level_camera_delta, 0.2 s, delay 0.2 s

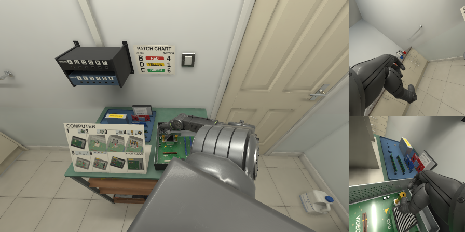R -71 680 491, -17 97 -16, -70 0 71, 15, tips 14 20 90, 14 59 91, 5 36 62, -8 34 55, -18 33 50. L -564 395 -104, -40 91 14, 71 40 -58, 28, tips 13 -11 91, 13 -67 92, 5 -36 62, -8 -34 55, -18 -33 50. Base. Head -60 46. Camera 773, 0 72 70, 100 0 0

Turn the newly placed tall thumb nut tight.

R500519499499501500501t500500500i500501500m500500500r499500500l501500500 L500500500500500500501t499501500i500500500m500500500l500500500 B500500500 E501500
